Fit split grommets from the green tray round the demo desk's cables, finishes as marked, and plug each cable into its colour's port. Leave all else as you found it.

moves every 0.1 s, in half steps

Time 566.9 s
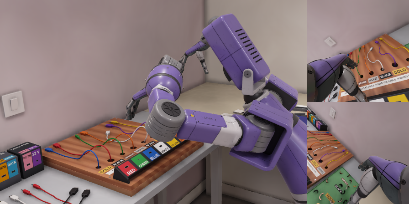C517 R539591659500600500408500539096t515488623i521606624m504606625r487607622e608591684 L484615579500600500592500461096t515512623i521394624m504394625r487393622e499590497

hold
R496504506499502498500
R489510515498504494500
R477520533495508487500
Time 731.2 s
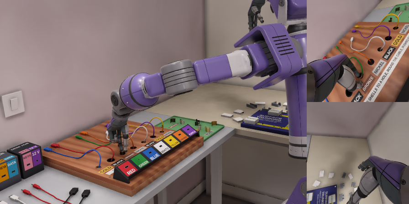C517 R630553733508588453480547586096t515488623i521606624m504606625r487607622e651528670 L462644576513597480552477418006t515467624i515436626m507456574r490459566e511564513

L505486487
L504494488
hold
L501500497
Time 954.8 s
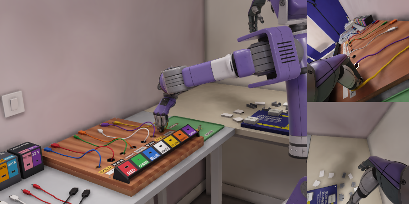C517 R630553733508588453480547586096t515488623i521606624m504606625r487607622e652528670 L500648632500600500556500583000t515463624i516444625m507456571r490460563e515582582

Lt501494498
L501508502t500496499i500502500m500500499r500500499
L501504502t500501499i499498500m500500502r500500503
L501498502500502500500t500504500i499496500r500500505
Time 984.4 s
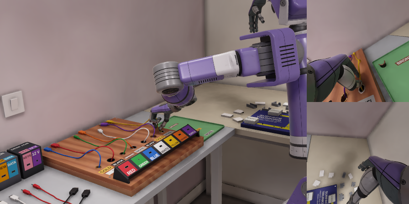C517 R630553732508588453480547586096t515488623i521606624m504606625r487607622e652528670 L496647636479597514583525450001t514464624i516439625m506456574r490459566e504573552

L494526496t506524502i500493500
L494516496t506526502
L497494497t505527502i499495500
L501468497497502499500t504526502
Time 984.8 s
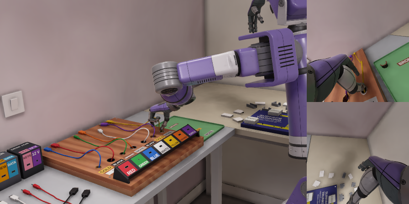C517 R629553733509588453480547586096t515488623i521606624m504606625r487607622e652528670 L495645635480597513583524449021t520480625i515432625m506456574r490459566e504572551

L497432497497512497500t501520500e494460470
L485404495495524493500t497497500e496444448
L470416491488542487500t496485499e500448431
L459434491484560483500t496484499e503450434
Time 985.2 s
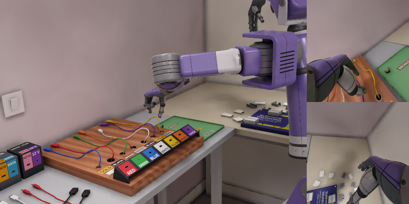C517 R630553733508588453480547586096t515488623i521606624m504606625r487607622e652527670 L491628634489599510569515429022t516481625i515432625m506456574r490459566e503563541

L459450491483564485500e504460453
L463452494487560488500
L470464495488548492500
L477474497491534495500
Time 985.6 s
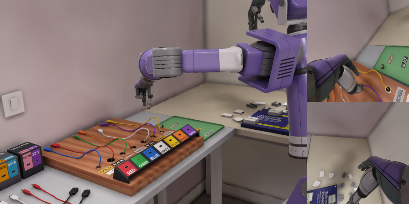C517 R630553733508588453480547586096t515488623i521606624m504606625r487607622e652527670 L484619632499600503537503407016t515475624i515432625m506456574r490459566e504556535

L488486498492522497500
hold
hold
L500502500500500500500
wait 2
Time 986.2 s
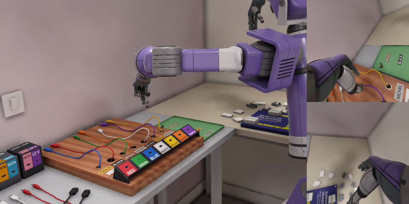C517 R630553733508588453480547586096t515488623i521606624m504606625r487607622e652527670 L483617632500600500531500405016t515475624i515432625m506456574r490459566e504555536

hold
hold
L502502499
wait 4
B500504500
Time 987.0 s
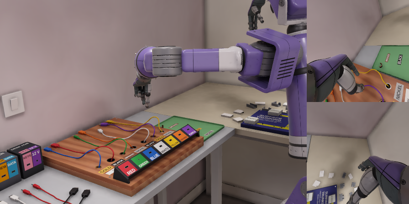C517 R630553733508588453480547586096t515488623i521606624m504606625r487607622e652528670 L484618632500600500531500405016t515475624i515432625m506456574r490459566e504556536

B500508500
B500512500
B500516500
B500520500
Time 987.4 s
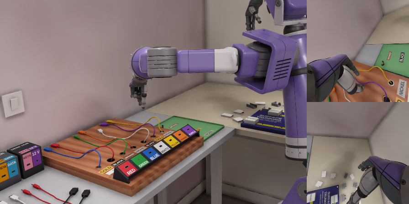C517 R625553730508588453480547586096t515488623i521606624m504606625r487607622e648528668 L479618629500600500531500405016t515475624i515432625m506456574r490459566e500556534

B501523500
B501526500
B500529500
B500531500
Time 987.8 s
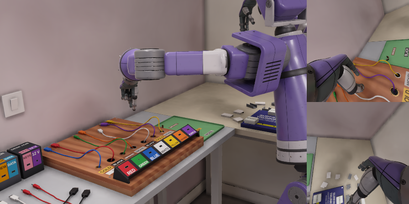C517 R615553724508588453480547586096t515488623i521606624m504606625r487607622e638528662 L469618623500600500531500405016t515475624i515432625m506456574r490459566e490556528

B501533500
B501535499
L498502501 B501537499
B500537500
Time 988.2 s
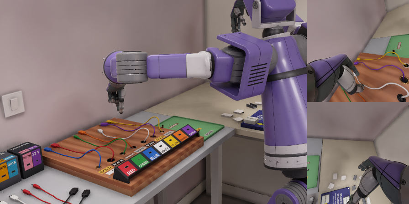C517 R602553715508588453480547586096t515488623i521606624m504606625r487607622e626528654 L455618615500600500531500405016t515475624i515432625m506456574r490459566e477556520

B500538500
B501538500
B501538500
B501537500
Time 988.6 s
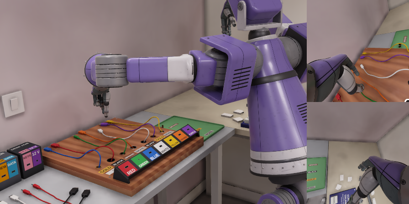C517 R587553707508588453480547586096t515488623i521606624m504606625r487607622e611528645 L441618606500600500531500405016t515475624i515432625m506456574r490459566e463556511

B500536499
B500534499
B500533500
B501530500
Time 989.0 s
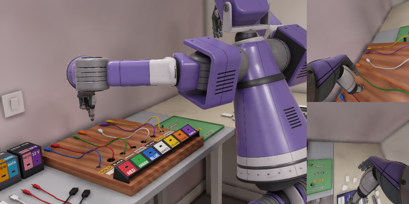C517 R575553699508588453480547586096t515488623i521606624m504606625r487607622e599528637 L429618598500600500531500405016t515475624i515432625m506456574r490459566e450556504

B501528500
B501525500
B500521500
B500517500
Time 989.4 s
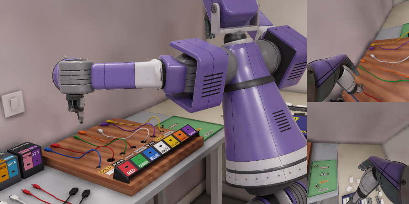C517 R566553693508588453480547586096t515488623i521606624m504606625r487607622e589528632 L420618593500600500531500405016t515475624i515432625m506456574r490459566e441556498

B500514500
B500510500
B500506500
hold
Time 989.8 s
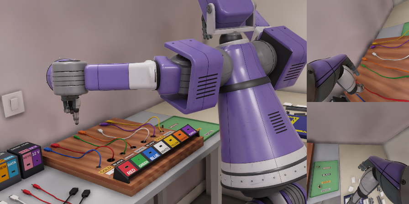C517 R563553691508588453480547586096t515488623i521606624m504606625r487607622e585528629 L417618591500600500531500405016t515475624i515432625m506456574r490459566e437556495

hold
hold
hold
hold
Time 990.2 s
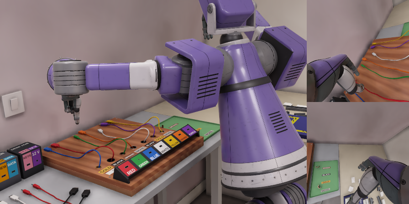C517 R563553692508588453480547586096t515488623i521606624m504606625r487607622e585528629 L417618591500600500531500405016t515475624i515432625m506456574r490459566e437556496

L494504500499506503500t500499500
L488510503498512510500t500497499i500504499r500500499
L476520504496524517500t500499500i501500500
L465528504495534524500i500499500
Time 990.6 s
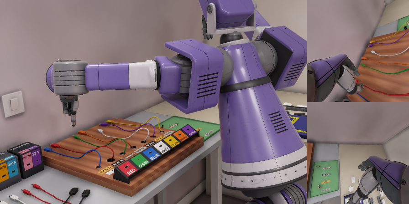C517 R563553692508588453480547586096t515488623i521606624m504606625r487607622e585528629 L413621591491600498518500402014t515474624i516434625m506456574r490459566e437556497

L455536506498544531500
L450540505499550535500r500500501
L448542504503552538500
L447540502504550537500
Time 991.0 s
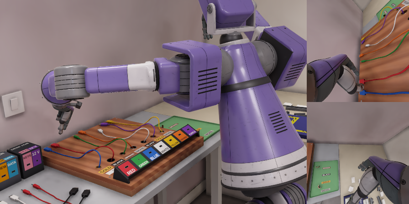C517 R563553692508588453480547586096t515488623i521606624m504606625r487607622e585528629 L401629593466594507481500402015t515474624i515432625m506456574r490459566e436560501

L446542501509552537500
L447540502513550536500
L448540500513546531500e509568507
L454536499513542527500
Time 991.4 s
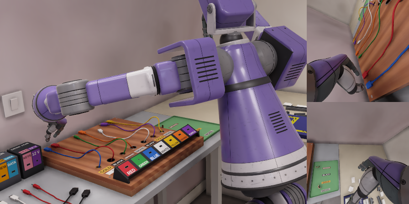C517 R563553692508588453480547586096t515488623i521606624m504606625r487607622e585528629 L389637594452582529448500414015t515474624i515432625m506456574r490459566e437572503

L469526498510532520500
L481514501508520514500
L492506501
hold
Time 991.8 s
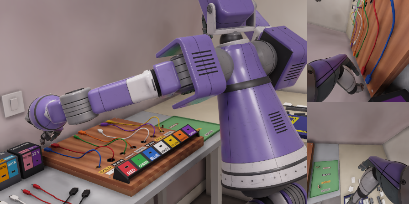C517 R563553692508588453480547586096t515488623i521606624m504606625r487607622e585528629 L386640595450577540438500421015t515474624i515432625m506456574r490459566e439579506

hold
hold
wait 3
L500498500
hold
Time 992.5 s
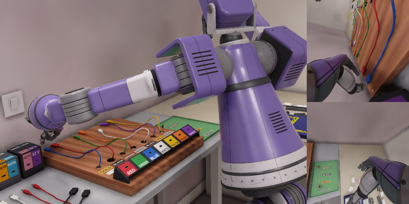C517 R563553692508588453480547586096t515488623i521606624m504606625r487607622e585528629 L386640595449577539438500421015t515474624i515432625m506456574r490459566e439579506

hold
hold
L501506502
L501512502
L501524502502498499500
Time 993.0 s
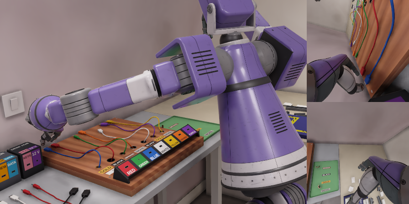C517 R563553692508588453480547586096t515488623i521606624m504606625r487607622e585528629 L386641595449577540438500421015t515474624i515432625m506456574r490459566e439579506

L500534500502496499500
L501534502
L501526502
L500518500
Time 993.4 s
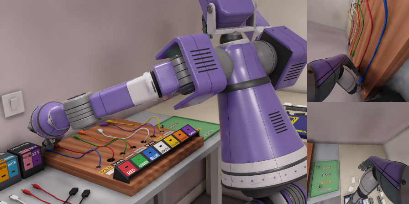C517 R563553692508588453480547586096t515488623i521606624m504606625r487607622e585528629 L386648595449577539439500420015t515474624i515432625m506456574r490459566e440583508

L500510500
hold
L500502500
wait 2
Lt500496500i500504500
hold
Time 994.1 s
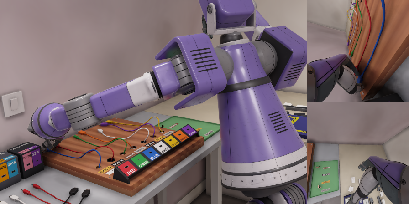C517 R563553692508588453480547586096t515488623i521606624m504606625r487607622e585528629 L386649595449577539439501420013t514473624i515434625m506456574r490459566e440584508

Lt500496500i500504500
Lt501496500i501505500
Lt501496500i501505500
Lt501496500i501506500
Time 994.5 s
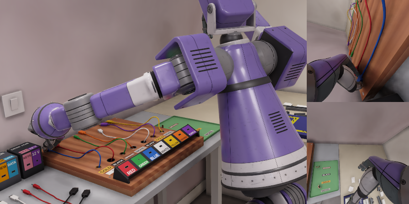C517 R563553692508588453480547586096t515488623i521606624m504606625r487607622e585528629 L386649595449577539439501420007t515468624i515437626m506456574r490459566e440584509

Lt500499500i500507500
Lt501491497i502511496m500500499r500500499
Lt502480493i504521491m500500497r500500497
Lt504470487i506528486
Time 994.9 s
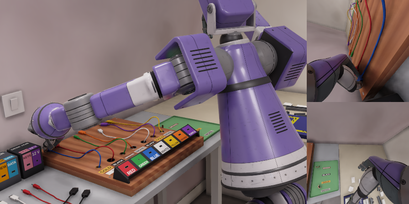C517 R563553692508588453480547586096t515488623i521606624m504606625r487607622e585528629 L386649595449576539439501420004t515467624i516440625m507456572r490459564e440584509

Lt503472488i505527487m500500497r500500497
Lt503471488i505528487m500500497r500500497
Lt503472488m500500497r500500497
Lm500500497r500500497
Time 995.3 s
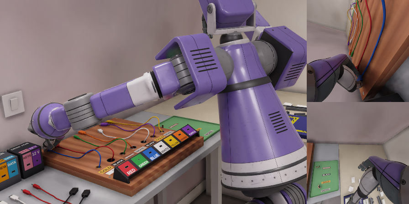C517 R563553692508588453480547586096t515488623i521606624m504606625r487607622e585528629 L386648595449576539440501420004t514467624i517440625m507456568r490459561e440584509

L501498497
L503490497t505472488m500500497r500499497
L507476495
L508458494t505479492i502521491m500500497r500499497
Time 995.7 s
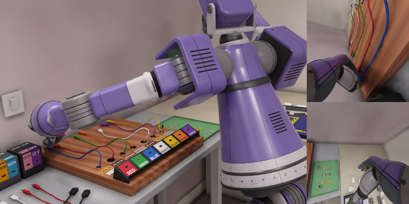C517 R563553692508588453480547586096t515488623i521606624m504606625r487607622e585528629 L387643594449577539440500420004t514467624i516440625m507456565r490458557e439581504

L510456492t504488496i500513495m500500497r500499498
L508468494m500499498
L505484496i502513496r500499499e496482491
L502494499
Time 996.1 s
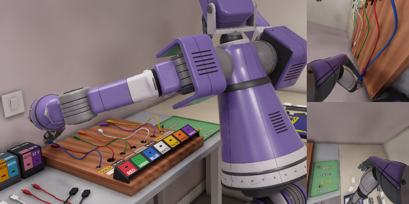C517 R563553692508588453480547586096t515488623i521606624m504606625r487607622e585528629 L388639593449577539440500420005t516467624i515439626m507455563r490457555e438578502

hold
hold
hold
L511490495498500496500
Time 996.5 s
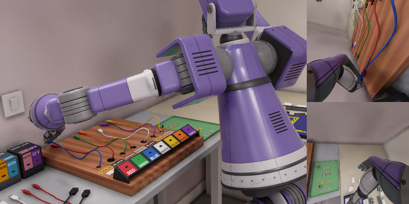C517 R563553692508588453480547586096t515488623i521606624m504606625r487607622e585528629 L388639593449577539439501420005t516467624i515439626m507455563r490457555e438577502

L528476489495500493500
L553456480490502487500
L575440471487504479500
L591432464485504474500t501485496i503517494
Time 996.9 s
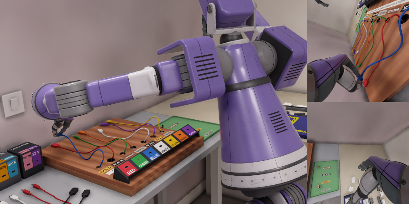C517 R563553692508588453480547586096t515488623i521606624m504606625r487607622e585527629 L401629588459585534438501421005t516467624i515439626m507455563r490457555e438570494

L602432460482504473500t501482494i504520492
L612444458481506469500t501479493i504522491
L616458456479506465500t502476491i504525489
L620470455476506462500t504473489i504527487
